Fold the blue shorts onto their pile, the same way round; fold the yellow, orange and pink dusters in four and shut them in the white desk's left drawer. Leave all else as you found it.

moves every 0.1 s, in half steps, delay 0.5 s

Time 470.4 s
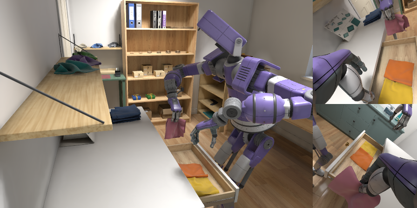C520 R531642569497599510527510404000t515536625i521550626m506552626r487547622e543583657 L555627472500600500583500444055t515488625i521418625m504418625r487418622e643567435

R488494541
R501494498e495492497
R516498449
R505500480
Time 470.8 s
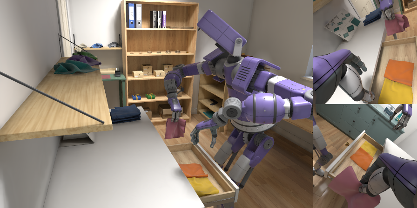C520 R531642569497599510527510404000t515536625i521550626m506552626r487547622e543583657 L555627472500600500583500444055t515488625i521418625m504418625r487418622e643567435

R489500540
R495500520
R513500457
R512504456
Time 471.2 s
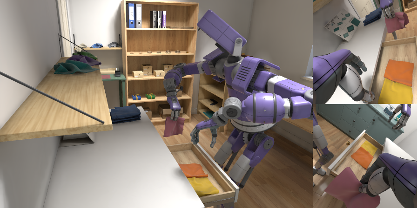C520 R532641569497599510527510404000t515536625i521550626m506552626r487547622e542582657 L555627472500600500583500444055t515488625i521418625m504418625r487418622e643567435

R498506499
R494506522
hold
hold
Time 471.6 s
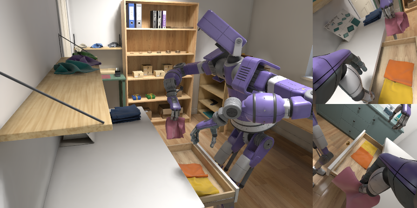C520 R531641571497599510527510404000t515536625i521550626m506552626r487547622e545581659 L555627472500600500583500444055t515488625i521418625m504418625r487418622e643567435

hold
hold
hold
hold
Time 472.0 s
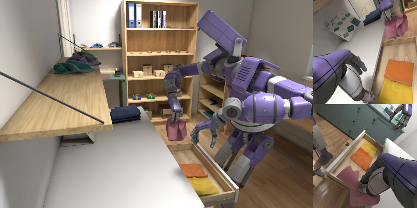C520 R531642569497599510527510404000t515536625i521550626m506552626r487547622e543583657 L555627472500600500583500444055t515488625i521418625m504418625r487418622e643567435

hold
hold
hold
hold
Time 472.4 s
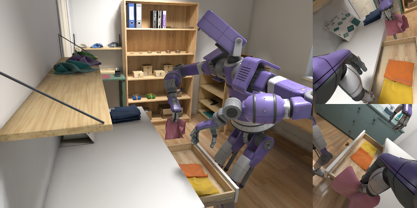C520 R531642569497599510527511404000t515536625i521550626m506552626r487547622e543583657 L555627472500600500583500444055t515488625i521418625m504418625r487418622e643567435

hold
hold
hold
R504512509
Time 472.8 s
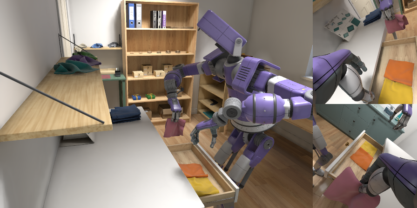C520 R531642569497599510527511404000t515536625i521550626m506552626r487547622e543583657 L555627472500600500583500444055t515488625i521418625m504418625r487418622e643567435

R509526517
R512534523
R511534520
R507532504502500501500
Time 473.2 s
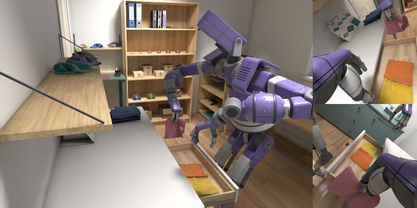C520 R531642569497599510527511404000t515536625i521550626m506552626r487547622e543583657 L555627472500600500583500444055t515488625i521418625m504418625r487418622e643567435

R505530487
R505526475502500501500
R503526474
R502520473502502501500
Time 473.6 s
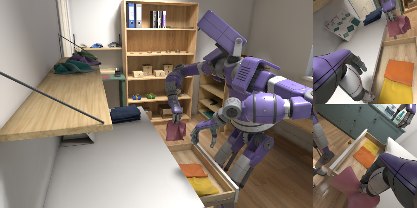C520 R533647572497599510527511404000t515536625i521550626m506552626r487547622e545583659 L555627472500600500583500444055t515488625i521418625m504418625r487418622e643567435

R501514475503500502500e480510475
R499508474503500502500
R497508473503500502500
R499510474
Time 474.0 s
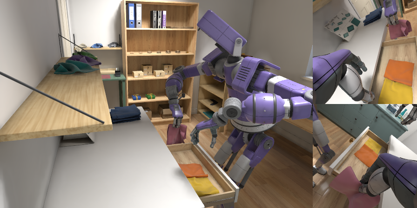C520 R534653570497599511527512405000t515536625i521550626m506552626r487547622e545587657 L555627472500600500583500444055t515488625i521418625m504418625r487418622e643567435

R501510475502500501500
R502508473503500502500
R500508472503498502500
R500510472
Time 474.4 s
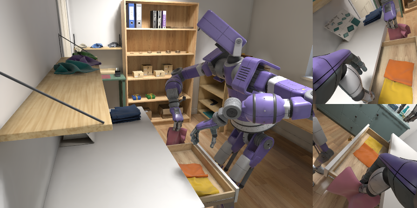C520 R534656564496599513527514405000t515536625i521550626m506552626r487547622e541589652 L555627472500600500583500444055t515488625i521418625m504418625r487418622e643567435

R502510473503498499500
R502510473504498500500
R500510472
R503514471503498502500
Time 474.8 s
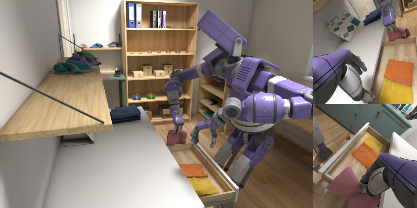C520 R534658558495599516527517405000t515536625i521550626m506552626r487547622e537593645 L555627472500600500583500444055t515488625i521418625m504418625r487418622e643567435

R505516471503498502500
R506518469503498502500
R505518468503500502500
R505520468506498501500
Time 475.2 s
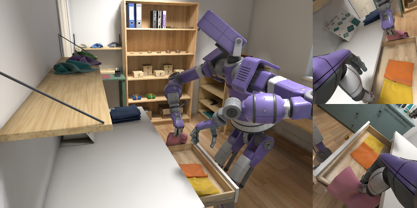C520 R534660554495598518528519406000t515536625i521550626m506552626r487547622e535595640 L555627472500600500583500444055t515488625i521418625m504418625r487418622e643567435

R505520468506498501500
R508520466505498503500
R510522467505498503500
R510524467508496502500
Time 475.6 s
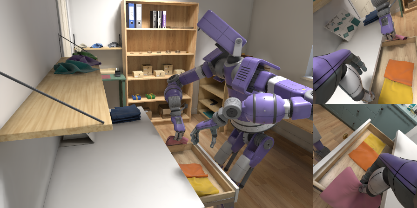C520 R535664547493598521529522407000t515536625i521550626m506552626r487547622e533600631 L555627472500600500583500444055t515488625i521418625m504418625r487418622e643567435

R509524464508496502500
R509524464507496504500
R510522467507498504500
R506514478
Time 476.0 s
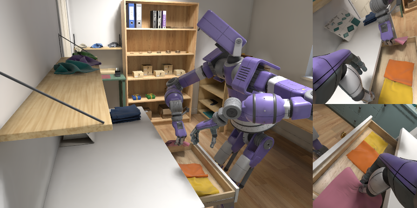C520 R536668540491596525530526408000t515536625i521550626m506552626r487547622e531603622 L555627472500600500583500444055t515488625i521418625m504418625r487418622e643567435

hold
hold
hold
hold
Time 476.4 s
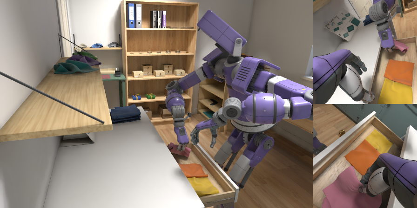C520 R538673533489595530531532411000t515536625i521550626m506552626r487547622e531606612 L555627472500600500583500444055t515488625i521418625m504418625r487418622e643567435

R504508489503498499500e498496480
R507516476504496500500
R509520468506494501500
R511522469506496501500
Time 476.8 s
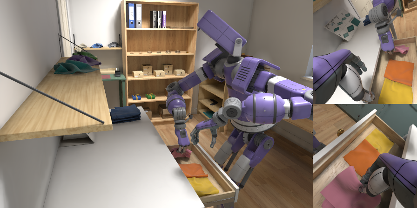C520 R538674532489594531531533411000t515536625i521550626m506552626r487547622e531606610 L555627472500600500583500444055t515488625i521418625m504418625r487418622e643567435

R511520469506496501500
R511520469505496503500
R509518473505496503500
R509516477503496502500
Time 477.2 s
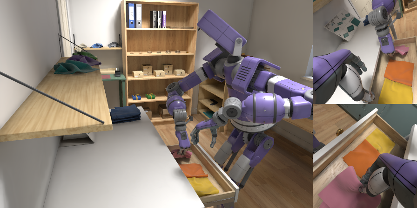C520 R539676528488594533533535412000t515536625i521550626m506552626r487547622e531607605 L555627472500600500583500444055t515488625i521418625m504418625r487418622e643567435

R508514479
R507514481502496501500
R508514479503496502500
R507514481
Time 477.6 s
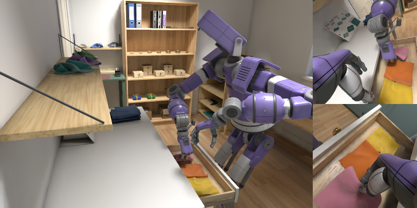C520 R541680523486592536535539415000t515536625i521550626m506552626r487547622e533608598 L555627472500600500583500444055t515488625i521418625m504418625r487418622e643567435

R505508487502498501500
hold
hold
hold
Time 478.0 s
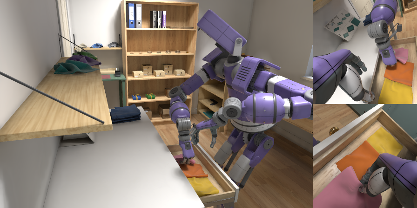C520 R543683518484591538537541417000t515536625i521550626m506552626r487547622e535610590 L555627472500600500583500444055t515488625i521418625m504418625r487418622e643567435

R500500500498500499500t504536483i498479490m499488494
R500500500497500498500t503523490i499490495m499496496r500506500
R499498502494502499500t501503498i500506499m498507499r500512500
Rt500494500i500513500m498512500r500515500
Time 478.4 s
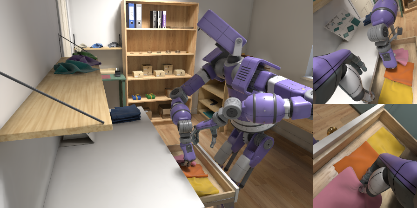C520 R543684517483591539537542417000t515536625i521550626m506552626r487547622e536610588 L555627472500600500583500444055t515488625i521418625m504418625r487418622e643567435

R500498500497500498500t500491500i500514500m498512500
R500498500497500498500t500490501i500512500m499508500r500507500
R499498502495500497500t500496500i500504500m500503500
R499498502494500499500i500499500
R500498500494500499500m500499500
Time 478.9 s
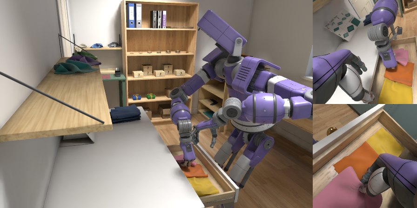C520 R543684517484592537537540416001t515537624i521553626m505554625r487552622e536610589 L555627472500600500583500444055t515488625i521418625m504418625r487418622e643567435

R500498500
R498498499498500499500
hold
hold
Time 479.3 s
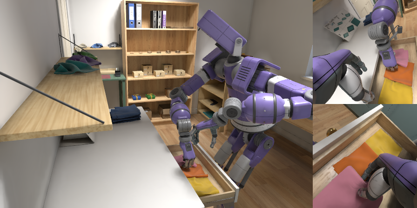C520 R543684517486593534538537415022t515529624i521566625m504565626r487564622e535611592 L555627472500600500583500444055t515488625i521418625m504418625r487418622e643567435

hold
R502498497497502498500
R505494491491502495500
R506492490489502496500
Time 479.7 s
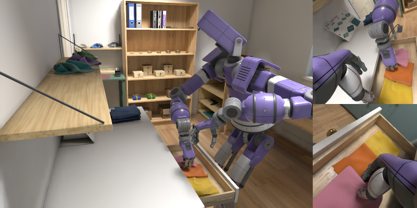C520 R543684517486594531538534414021t515529624i521564626m504565626r487564622e535611592 L555627472500600500583500444055t515488625i521418625m504418625r487418622e643567435

R506492490489502496500
R507494488489502496500
R505492487490502494500
R506488485491502495500
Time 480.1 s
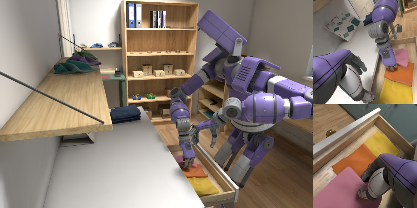C520 R543683516487595530537532413021t515529624i521564626m504565625r487564622e535611593 L555627472500600500583500444055t515488625i521418625m504418625r487418622e643567435

R508482486493504496500
R510480483492504498500
R507478483494506499500
R505472491494506499500
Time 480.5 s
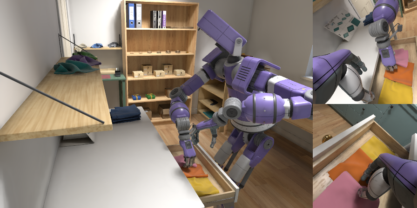C520 R545682513490597522537524410021t515529624i521564626m504565625r487564622e536612595 L555627472500600500583500444055t515488625i521418625m504418625r487418622e643567435

R504466500495506497500
R501464505493504496500
R501464505494504499500e487488518
R501464505494504499500
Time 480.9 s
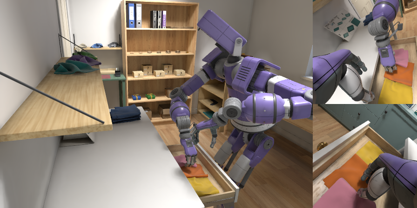C520 R546678510493598517536518408021t515529624i521564626m504565625r487564622e536612595 L555627472500600500583500444055t515488625i521418625m504418625r487418622e643567435

R504466505495504497500
R502478504
hold
hold
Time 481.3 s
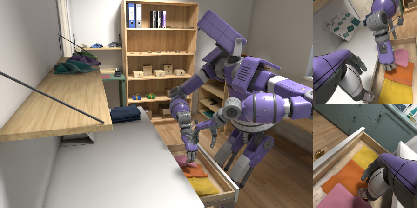C520 R547671510496599512532513406021t515529624i521564626m504565625r487564622e534611599 L555627472500600500583500444055t515488625i521418625m504418625r487418622e643567435

hold
B500499500
B499495500
B499490500
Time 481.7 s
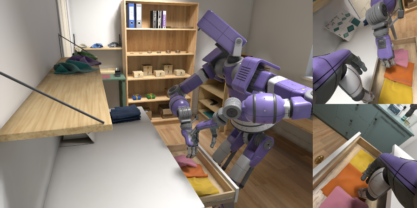C520 R548666510497599510530511405021t515529624i521564626m504565625r487564622e533610601 L555627472500600500583500444055t515488625i521418625m504418625r487418622e643567435

B498485500
B498480500
B497474500
B497471499
B496468499
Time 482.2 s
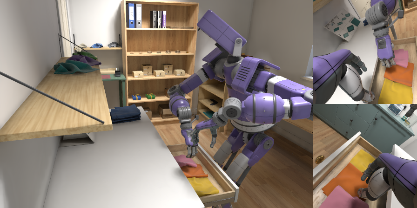C520 R548666511497599510530511405021t515529624i521564626m504565625r487564622e533610602 L555627472500600501583500444055t515488625i521418625m504418625r487418622e643567435

B496465499
B496463500
B495461500
B495460500
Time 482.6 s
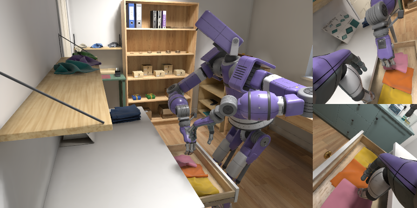C520 R546666522497599510530511405021t515529624i521564626m504565625r487564622e531610612 L553627483500600500583500444055t515488625i521418625m504418625r487418622e641567446

B495461500
B496463500
B496465499
B496467499
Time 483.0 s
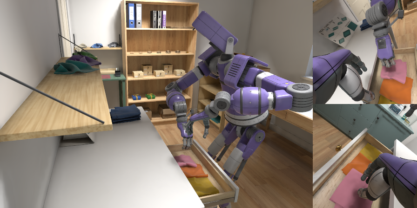C520 R543666537497599510530511405021t515529624i521564626m504565625r487564622e529610628 L550627498500600501582500443055t515488625i521418625m504418625r487418622e639567461

B496470500
B497474500
B498478500
B498483499
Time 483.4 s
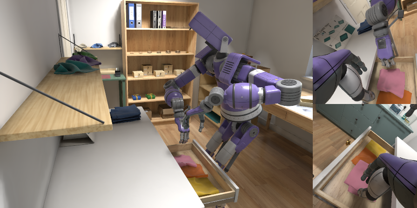C520 R542666551497599510530511405021t515529624i521564626m504565625r487564622e528610639 L549627512500600500582500443055t515488625i521418625m504418625r487418622e637567473

B499489500
B499495500
hold
hold
